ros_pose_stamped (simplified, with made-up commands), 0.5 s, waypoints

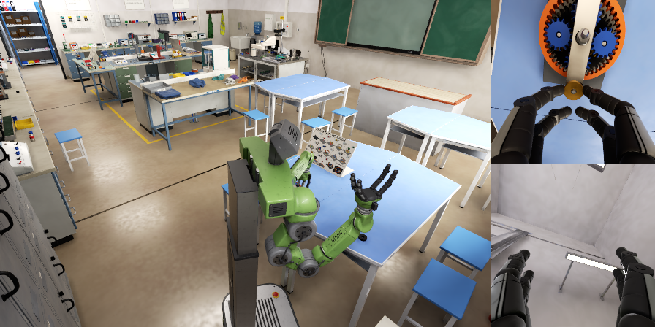R 325 -239 693, -9 -8 99, -99 -8 -9, 126, tips 18 -74 147, 18 74 147, -18 74 147, -18 -74 147. L 420 500 88, 0 0 -100, 81 59 0, 23, tips 18 20 147, 18 -19 147, -18 -9 144, -18 12 144. Base. Camera -294 -953 1233, 17 84 -51, 98 -20 0
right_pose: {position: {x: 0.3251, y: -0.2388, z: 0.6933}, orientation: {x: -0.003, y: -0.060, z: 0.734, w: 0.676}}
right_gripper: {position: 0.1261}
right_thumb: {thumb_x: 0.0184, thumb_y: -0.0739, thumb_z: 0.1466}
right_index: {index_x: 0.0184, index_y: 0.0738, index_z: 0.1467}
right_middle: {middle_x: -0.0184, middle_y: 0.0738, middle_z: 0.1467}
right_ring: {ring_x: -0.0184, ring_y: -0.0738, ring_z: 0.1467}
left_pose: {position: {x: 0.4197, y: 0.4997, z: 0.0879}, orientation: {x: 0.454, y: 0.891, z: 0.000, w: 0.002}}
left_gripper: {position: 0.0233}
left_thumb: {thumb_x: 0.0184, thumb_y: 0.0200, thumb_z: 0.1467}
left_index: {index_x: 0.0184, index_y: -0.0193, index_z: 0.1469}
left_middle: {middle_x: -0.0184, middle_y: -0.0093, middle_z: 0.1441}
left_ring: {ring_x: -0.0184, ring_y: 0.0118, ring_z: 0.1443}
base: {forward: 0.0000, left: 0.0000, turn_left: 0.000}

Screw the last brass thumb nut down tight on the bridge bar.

right_pose: {position: {x: 0.3250, y: -0.2385, z: 0.6934}, orientation: {x: -0.003, y: -0.060, z: 0.734, w: 0.676}}
right_thumb: {thumb_x: 0.0184, thumb_y: -0.0738, thumb_z: 0.1467}
right_index: {index_x: 0.0184, index_y: 0.0736, index_z: 0.1467}
right_middle: {middle_x: -0.0184, middle_y: 0.0736, middle_z: 0.1467}
right_ring: {ring_x: -0.0184, ring_y: -0.0736, ring_z: 0.1467}
left_pose: {position: {x: 0.3994, y: 0.4989, z: 0.0876}, orientation: {x: 0.874, y: 0.487, z: 0.000, w: 0.001}}
left_gripper: {position: 0.0083}
left_thumb: {thumb_x: 0.0186, thumb_y: 0.0117, thumb_z: 0.1436}
left_index: {index_x: 0.0194, index_y: -0.0089, index_z: 0.1427}
left_middle: {middle_x: -0.0184, middle_y: -0.0078, middle_z: 0.1430}
left_ring: {ring_x: -0.0184, ring_y: 0.0103, ring_z: 0.1433}
base: {forward: -0.0001, left: -0.0001, turn_left: 0.000}
